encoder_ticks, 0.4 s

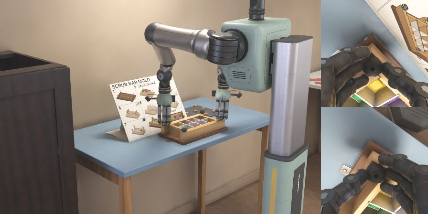R joints 86 59 -115 131 -69 -20 42, 348 -266 922, 1 1 -100, -44 90 0, 21, tips 0 -18 145, 23 14 146, 0 21 147, -23 14 146. L joints 97 -3 -128 78 -54 15 -63, 536 -19 922, -1 0 -100, 56 -83 -1, 21, tips 0 18 145, 23 -15 145, 0 -21 147, -23 -14 145. Torso joints 846. Base. Camera -781 1721 1638, 59 -76 -28, -79 -61 -1
3029,2724,742,3535,1268,1817,2521,21,0,-18,145,23,14,146,0,21,147,-23,14,146,3155,2017,591,2936,1438,2217,1330,21,0,18,145,23,-15,145,0,-21,147,-23,-14,145,846,0,0,2048

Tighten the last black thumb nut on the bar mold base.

3009,2722,767,3542,1244,1807,3143,6,0,-13,143,23,15,146,0,15,145,-23,15,146,3163,2012,581,2944,1447,2222,762,6,0,10,143,23,-14,145,0,-10,144,-23,-13,145,844,0,0,2048
